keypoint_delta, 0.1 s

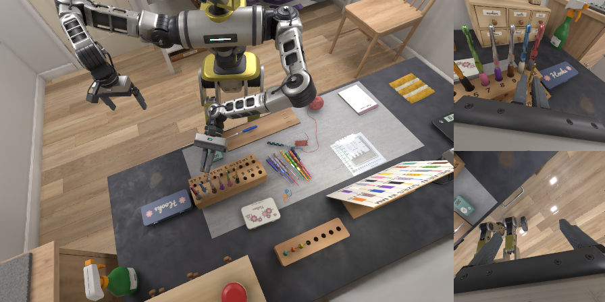R -419 581 525, 0 100 0, -100 0 6, 110. L -149 707 319, -26 40 -88, -96 0 28, 10. Base. Camera 835, -9 87 48, 99 10 0

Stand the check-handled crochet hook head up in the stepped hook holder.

R500500500 L503496508 B500500500
